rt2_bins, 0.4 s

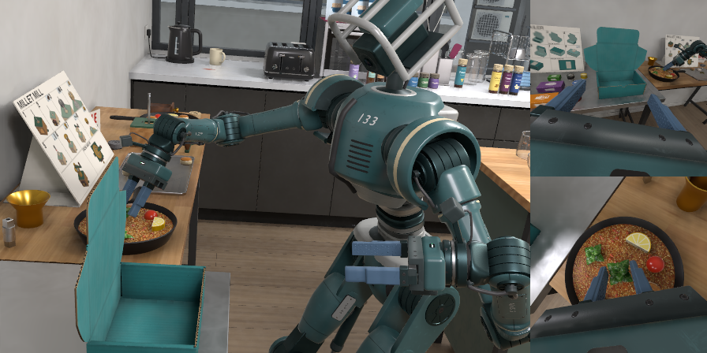R 595 -144 68, 51 28 -81, 47 -88 -1, 39. L 343 448 222, 83 -53 -17, -56 -82 -15, 110. Base. Camera 763 1106 621, -35 -87 -34, -94 34 8

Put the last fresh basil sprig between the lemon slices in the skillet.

0 129 131 113 128 128 129 178 128 128 128 128 128 128 0 128 128 128
